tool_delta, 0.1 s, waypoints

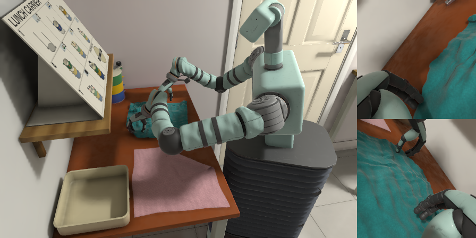R -68 707 1118, -2 100 -1, -86 -2 -51, 65, tips 13 0 104, 18 78 105, 3 78 105. L -181 735 907, -2 100 0, 100 2 1, 30, tips 13 -18 104, 18 -60 105, 4 -61 105. Base. Camera 753, 1 59 80, 100 -1 0

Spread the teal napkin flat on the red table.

R500499500500500500501t500500500i500500500m500500500 L500500503500500500499t500500500i501499501m500500499
